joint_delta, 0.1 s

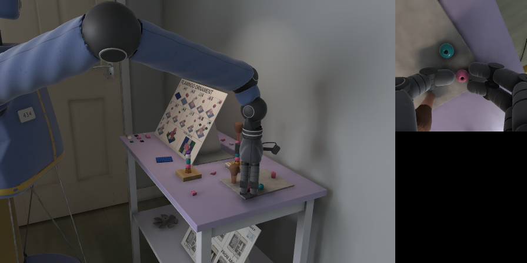R joints 114 18 -125 81 -67 27 -115, 901 -118 11, -1 0 -100, -8 -100 0, 20, tips 0 -22 159, 15 21 160, -15 20 160. Torso joints 455. Base. Camera 821 -1088 508, -8 95 -30, 100 9 0

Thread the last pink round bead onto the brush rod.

R500500500500500500500498t500503500i500498500m500498500
